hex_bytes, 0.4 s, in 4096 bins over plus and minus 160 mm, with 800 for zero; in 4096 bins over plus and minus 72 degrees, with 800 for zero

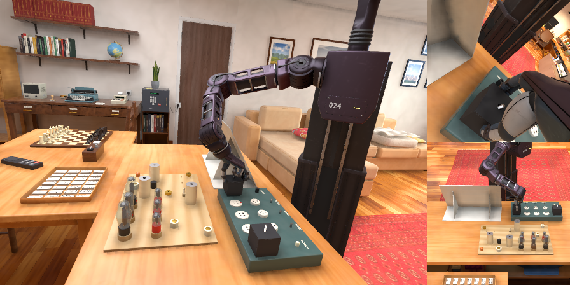R 100 363 773, 1 100 -1, 97 -1 23, 53, tips 13 9 105, 20 77 107, 5 74 105, -9 36 47, -18 35 43. Base. Camera 1259, 2 28 96, 100 -8 0

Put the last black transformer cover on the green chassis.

8037FF880800800800863800800800800800800800800800800800800800800800800800800
